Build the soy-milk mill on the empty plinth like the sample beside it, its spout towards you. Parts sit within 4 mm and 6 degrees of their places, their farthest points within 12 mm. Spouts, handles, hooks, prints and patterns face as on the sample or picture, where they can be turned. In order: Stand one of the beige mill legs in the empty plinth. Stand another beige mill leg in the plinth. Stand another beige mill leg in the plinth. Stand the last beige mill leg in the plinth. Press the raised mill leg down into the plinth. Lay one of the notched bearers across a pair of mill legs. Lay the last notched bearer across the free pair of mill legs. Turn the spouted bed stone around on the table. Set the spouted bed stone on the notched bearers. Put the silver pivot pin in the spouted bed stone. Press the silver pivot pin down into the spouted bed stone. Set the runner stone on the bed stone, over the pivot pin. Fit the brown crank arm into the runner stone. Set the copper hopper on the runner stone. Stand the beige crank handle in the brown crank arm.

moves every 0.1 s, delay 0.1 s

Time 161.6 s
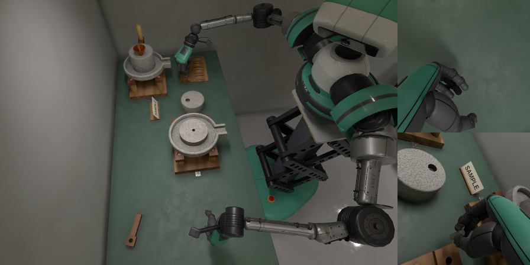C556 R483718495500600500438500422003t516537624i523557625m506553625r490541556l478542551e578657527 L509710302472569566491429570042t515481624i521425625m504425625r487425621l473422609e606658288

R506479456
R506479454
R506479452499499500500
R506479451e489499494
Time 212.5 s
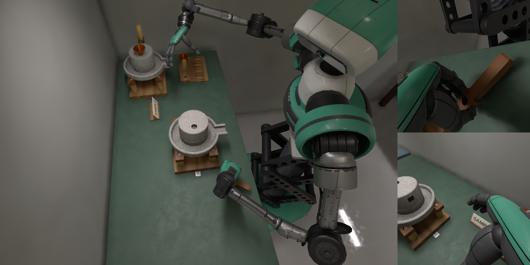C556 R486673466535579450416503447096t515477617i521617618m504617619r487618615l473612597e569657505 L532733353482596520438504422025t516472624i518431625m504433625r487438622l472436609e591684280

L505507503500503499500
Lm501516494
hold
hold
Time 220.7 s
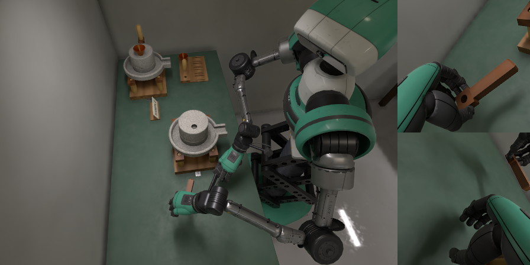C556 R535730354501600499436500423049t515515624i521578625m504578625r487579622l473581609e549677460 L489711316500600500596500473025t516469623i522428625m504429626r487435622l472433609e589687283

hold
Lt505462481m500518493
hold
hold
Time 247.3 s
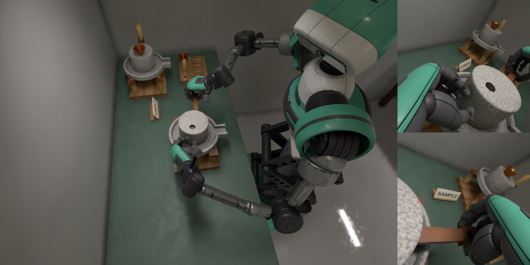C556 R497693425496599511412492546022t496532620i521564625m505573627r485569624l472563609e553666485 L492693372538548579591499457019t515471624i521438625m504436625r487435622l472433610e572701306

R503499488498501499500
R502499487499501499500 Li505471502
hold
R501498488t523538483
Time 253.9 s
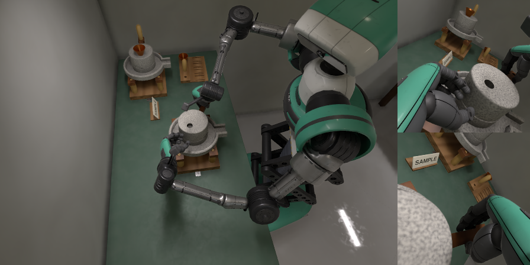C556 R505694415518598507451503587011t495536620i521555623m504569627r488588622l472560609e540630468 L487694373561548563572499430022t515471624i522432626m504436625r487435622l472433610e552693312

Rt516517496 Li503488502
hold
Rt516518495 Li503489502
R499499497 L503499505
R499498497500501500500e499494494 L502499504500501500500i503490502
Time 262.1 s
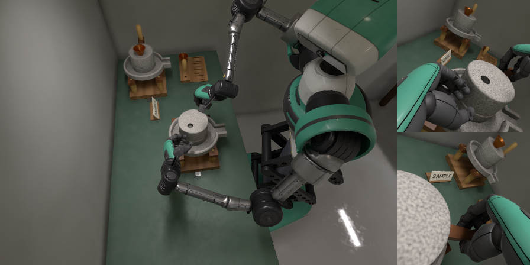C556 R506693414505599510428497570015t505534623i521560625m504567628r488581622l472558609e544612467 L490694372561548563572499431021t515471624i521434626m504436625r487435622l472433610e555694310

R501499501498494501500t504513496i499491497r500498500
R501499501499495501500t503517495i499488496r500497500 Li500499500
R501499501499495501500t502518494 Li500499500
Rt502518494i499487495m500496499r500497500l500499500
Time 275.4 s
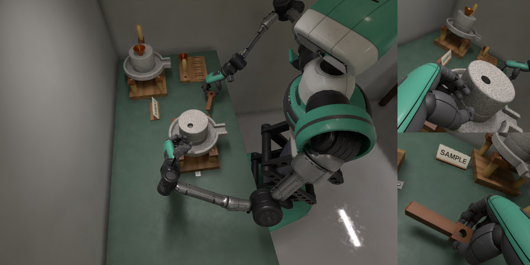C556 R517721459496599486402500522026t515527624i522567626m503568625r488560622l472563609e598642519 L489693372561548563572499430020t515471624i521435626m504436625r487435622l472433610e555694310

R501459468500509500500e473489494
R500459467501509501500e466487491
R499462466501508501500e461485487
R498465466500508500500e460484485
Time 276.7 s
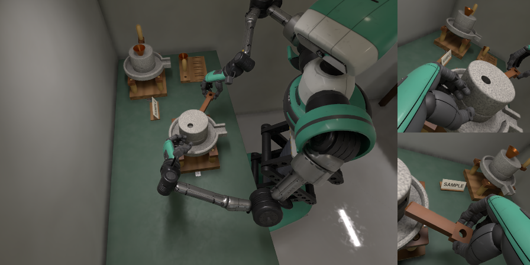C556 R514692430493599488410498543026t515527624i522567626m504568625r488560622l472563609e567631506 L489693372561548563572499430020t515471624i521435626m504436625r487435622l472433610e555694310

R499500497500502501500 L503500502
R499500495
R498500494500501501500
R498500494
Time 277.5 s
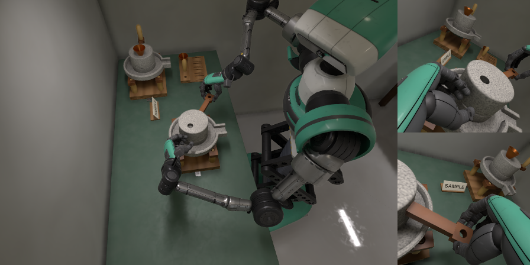C556 R513692427491599489411497545026t514527624i522567626m504568625r488560622l472563609e562631503 L490694372561548563572499431020t515471624i521437625m504436625r487435622l472433610e556695310

L501499501
R499499498499500500500 Li501497501
Li501496501
Li501495501
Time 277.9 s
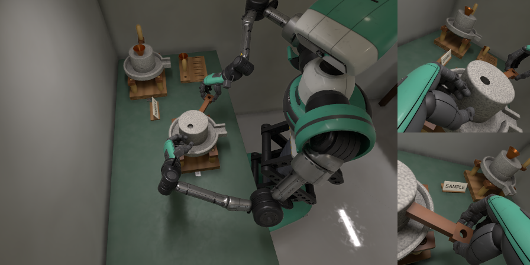C556 R512692426492599489411498545026t513527624i522567626m504568625r488560622l472563609e562631502 L490694372561548563572499431019t515471624i521439625m504436625r487435622l472433610e556694310

R500499497t509541481i498472488m501484493
R499498496 L502499502i500494501
R499498495 L502499503
R499498495 Li501493502
R499498496
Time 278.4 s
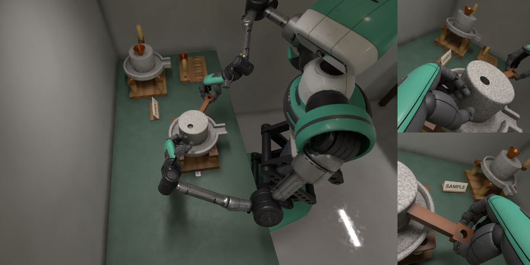C556 R512692426492599488411498545025t513527624i520567626m504568625r488560622l472563609e561631502 L490693372561548563572499431019t515471624i520438624m504436625r487435622l472433610e556694310

Li501492503
hold
Li501491503
R498499496 L503500504i502490502
R498499495 L503500505i502489502
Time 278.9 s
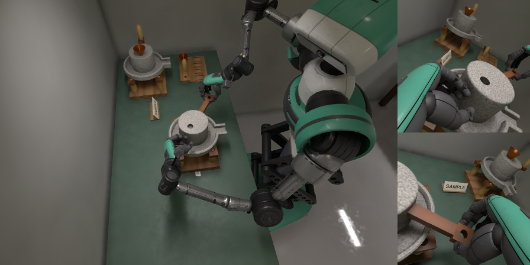C556 R512692426492599488411498545025t513527624i520567626m504568625r488560622l472563609e561631502 L490693372561548563572499431019t515471624i520439625m504436625r487435622l472433610e556694310

R498499494
R498499493 Li502488503
Rt512541481i500472489 Li502487503
Li502486503
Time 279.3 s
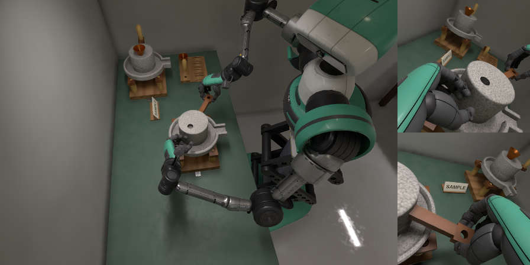C556 R512692425492599489411498546025t512527624i519567626m504568625r487561622l472563609e561631501 L490694372561548563572499431018t515471624i521439624m504436625r487435622l472433610e556695310

hold
Li502485503
Li502485503
R498499495 L504499506i502484503
R498499494 L504499507i502483503
R497498493 Li503483503
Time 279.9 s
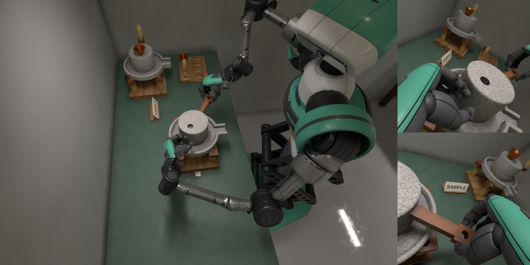C556 R512692425492599489411498545026t511527624i516567625m504568625r487560622l472563609e560631501 L490693372561548563573499431019t515471624i521439625m504436625r487435622l472433610e556695310

R497498493t509543479i504474490m500486495 Li503482503
Li503481503
hold
Li503480503
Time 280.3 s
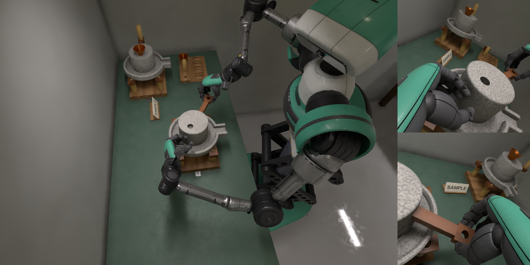C556 R511692424492599489411498546025t510528623i518567626m503569625r487561622l472563609e559631500 L490693372561548563573499431019t515471624i521439625m504436625r487435622l472433610e556695310

Li504479503
hold
R500499493 Li504479503
R500499491t512541480i501473490r501498499 L505499508
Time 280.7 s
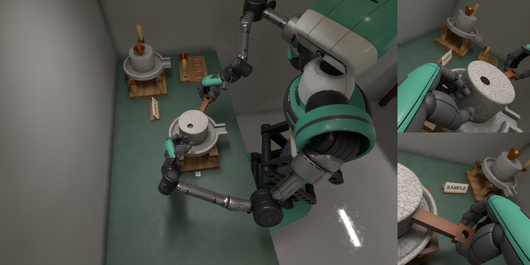C556 R511692424492599489411498546025t509528623i519567626m503569626r487562622l472563609e559631500 L490693372561548563573498431020t515471624i521437625m504436625r487435622l472433610e556695310

R500499490t511542480 Li504480502
R499499490e494495492
R499498490e495496494
R499498491 Li504479503
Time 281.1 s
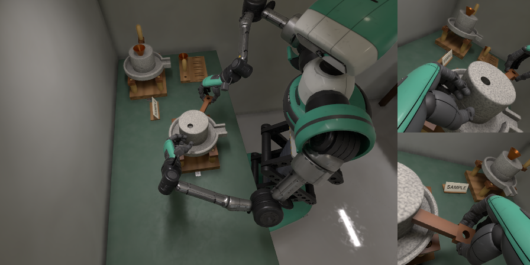C556 R511692423492599489412498547025t508528623i517568626m503569626r486562622l472563609e558630499 L490694373561548563573498432020t515471624i521437624m504436625r487435622l472433610e556695310

hold
hold
R500498492499499501500 L506499507i504478504
L506499506
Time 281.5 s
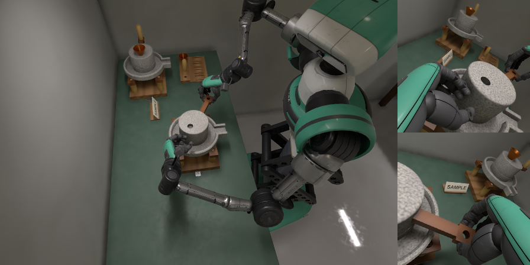C556 R511692423492599489412498547025t508528623i517568626m503570626r486562622l472563609e558630499 L490694372560548563573498432020t515471624i521437624m504436625r487435622l472433610e556694310

R501498492499500501500 Li504478503
hold
R501498492499500501500 L506500508
R501498493499501500500
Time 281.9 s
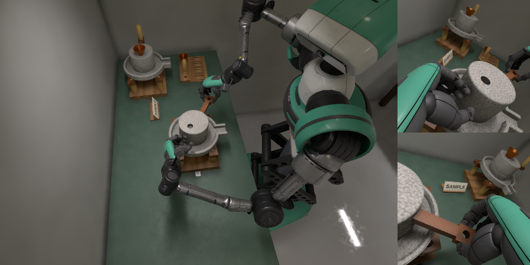C556 R512692423492599490413497548025t507528623i517568626m503570626r486562622l472563609e557630498 L490693372560548564573498432021t515471624i521435626m504436625r487435622l472433610e556694309

R501498493
R501499493499500501500
R501499493499500501500 Li504481502
R501499493499501500500 Li504482502
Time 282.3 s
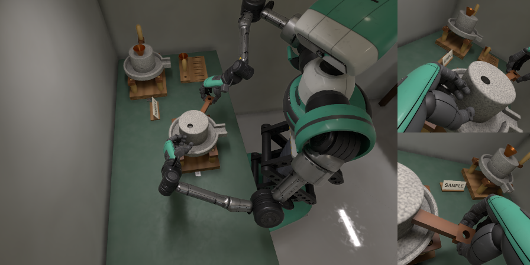C556 R512692423492599491414497551025t507528623i517568626m503570626r486563622l472563609e557630497 L490693372560548564573499432021t515471624i521434626m504436625r487435622l472433610e556695309

Li504483502
hold
Li504484502
hold
Li504485502
R500499496 L504500505
R500499498 L502500501501502500500i504486502
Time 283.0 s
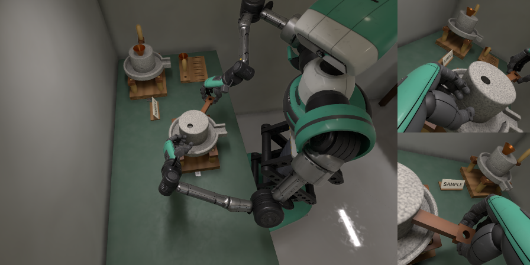C556 R513692422492599491415498553025t507528623i517568626m503570626r486563622l472563609e556630496 L490693372560548564573499432021t515471624i521433626m504436625r487435622l472433610e556695309

R501500500 L500500498501499500500
R501500501499499501500 L498500495502496500500i503490501
L496500492503494501500i501494500
Rr501499500 L495500490504492501500i498504499
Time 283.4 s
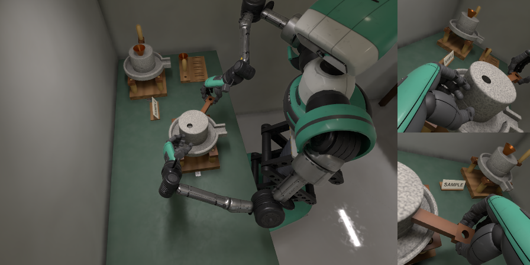C556 R513692423491599490414498552026t509528623i517568626m503569626r487562622l472563609e557630497 L489693370559547566575499434027t515471624i524423628m504436625r487435622l472433610e557695309

L495500489504491501500i497512498
L495500489504491501500i497512498
L496500491504492501500
L497500495503495500500i499504499
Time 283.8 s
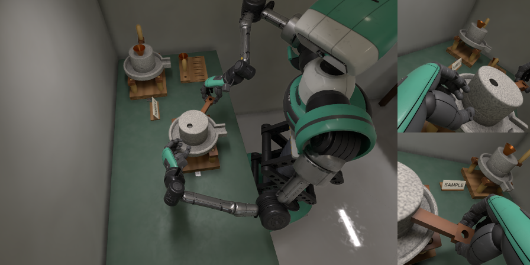C556 R513692423491599489414497551026t510528623i518568626m503569626r487562622l472563609e557630498 L487693367550544575582504443022t515471624i522432626m504436625r487435622l472433610e562697308

L499500497501497500500
Rt509542480r500499500 Li500501500
L500500500
hold
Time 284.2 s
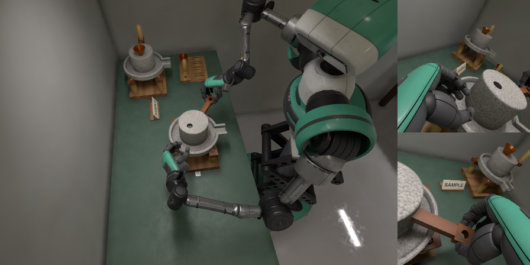C556 R513692423491599489414498551026t510528623i518568626m503569626r487562622l472563609e557630498 L486693365545543578585506448020t515471624i521436625m504436625r487435622l472433610e564698307

Li500499500
L500500500t515494500i501487501m500495502r500499500
Lt539477492i503463498m500478505r499488502l498495500
Lt549459477i504440486m500447501r497457500l495484499
Lt536446462i505441475m500424481r496441490l490462490
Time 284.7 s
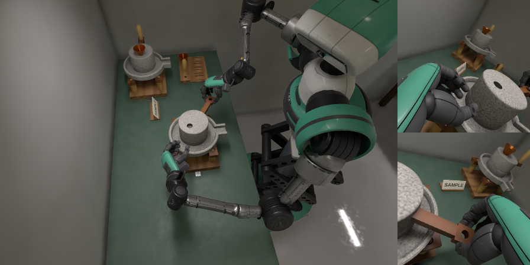C556 R513692423491599489414497551026t509528623i518568626m503569626r487562622l472563609e557630498 L486693365545543578585506448025t532465624i522421627m504428628r487432622l472432610e564698307

Rt508542480m501485495 Lt504445456i503461477r496438475l489457483
Li502481484m501470481l492466481
Lt487483487i501491492m501491492l498483487
Lt493494496i500496495m500494494r500494493l500492493
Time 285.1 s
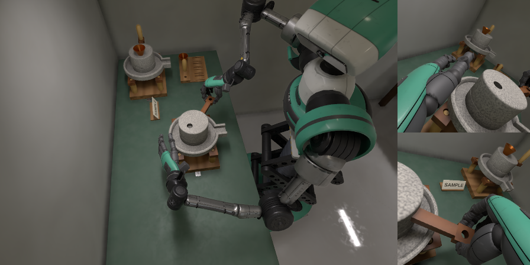C556 R513692423491599490414497551026t509528623i518568626m504569626r487562622l472563609e557630498 L486693365545543578585506448028t560399576i527360600m504353609r482359602l460384592e564698307

L500500501m500494494r500497497l500495494
L501500504501498500500t498499500i500498498
L501499509503496500500t499500500i500498497m500497496l500498497
L502499517504492500500t501501500m500498497l500498497
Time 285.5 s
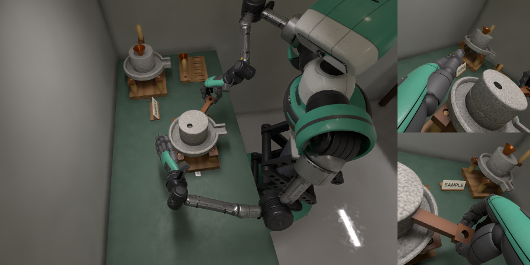C556 R513692423491599490414497552026t509528623i518568626m504569626r487562622l472563609e557630498 L486693366545542579586506448028t556396574i526358599m504347603r482355597l460379587e564698308

L503499525506489501500t501500500l500498497
L505499531507486502500m500498498
L505498534508484502500t499500500m500499498
L505498536509483502500m500498498
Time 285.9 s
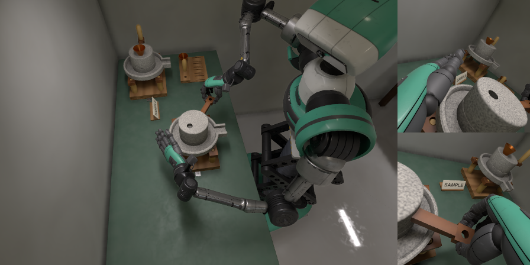C556 R513692423491599490414497552026t509528623i518568626m504569626r487562622l472563609e557630498 L486693375532536587592511462029t556396574i526359600m504347603r482355598l461379588e572703313

L505498536509484502500m500500499
L505499532507487502500m500501500e524509519
L506499527505490502500m500501501e518505507
Rt507541480 L507499519e511502502
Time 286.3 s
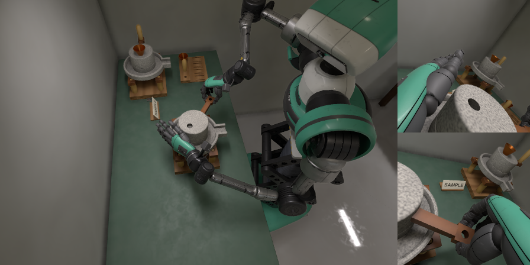C556 R513692423491599489414497552026t509528623i518568626m504569626r487562622l472563609e557630497 L488691390511526596597517484029t555396574i526359600m504347602r482355598l461379588e584709322

L506499513501498500500e507501503
L504499507e503500503
Le501500501
L500500500
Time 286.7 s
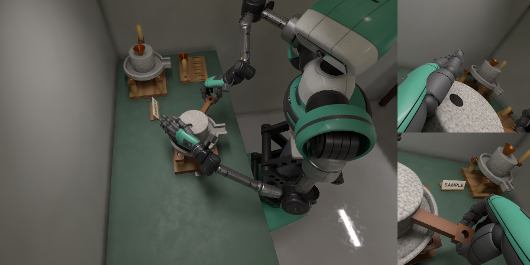C556 R513692423491599490414497552026t509528623i517568626m504569626r487562622l472563609e557630497 L490691396506524597598518490029t555396574i526359600m504347602r482355598l461379588e587709323

hold
hold
R499500499 L501500501
R498499497 L502500502
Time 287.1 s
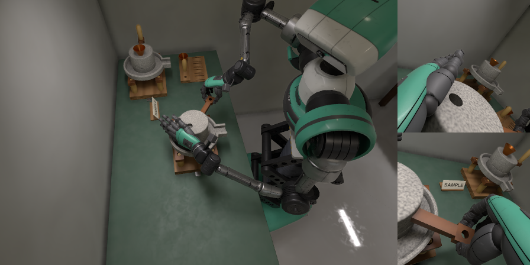C556 R513692423491599490414497552026t509528623i517568626m504569626r487562622l472563609e557630497 L490691396506524597598518489029t555396574i526359600m504347602r482355598l461379588e587709323

L502500503
L502500503
L502500503
L502500503
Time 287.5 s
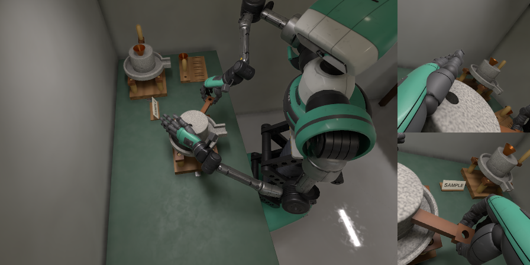C556 R513692422491599490415497552026t508528623i517568626m504569626r487562622l472563609e556630497 L491691397506524597598518489029t555396574i526359600m504347602r482355598l461379588e588710323

L502500503
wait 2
R500499497 L503500504e501500498
R500499496 L504500505e501499495
R501499495500500500500 Le501499496
R502499494 L503500505
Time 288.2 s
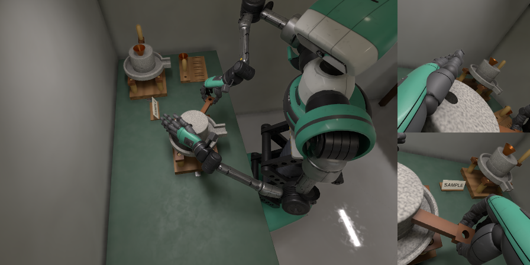C556 R513692422491599490415497552025t508528623i517568626m503569626r486562622l472563609e556630497 L491691397506524597598518489029t555396574i526359600m504347602r482355598l461379588e587709322

R503499494499501500500 L503501505
R503499494
R502499494
hold
